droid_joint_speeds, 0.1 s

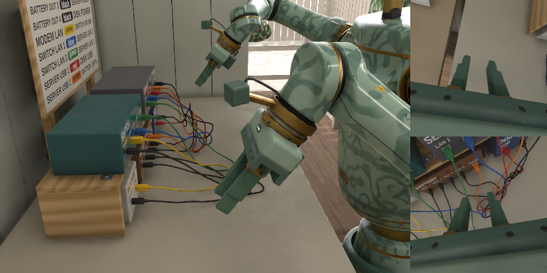R joints 131 52 -107 128 -139 100 -120, 516 -234 1045, 58 -14 -80, -25 -97 -1, 30. L joints 34 73 3 127 107 -112 71, 481 402 1042, 59 0 -81, 0 -100 1, 29. Torso joints 256. Base. Camera 506 859 1324, 0 -92 -39, -100 1 -2

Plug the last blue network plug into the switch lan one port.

[0.21, 0.68, -0.19, 0.18, -0.11, 0.08, -0.36, 0.73, 0.01, 0.00, -0.01, 0.00, 0.00, 0.00, 0.00, 0.74, 0.000, 0.000, 0.000, 0.00]
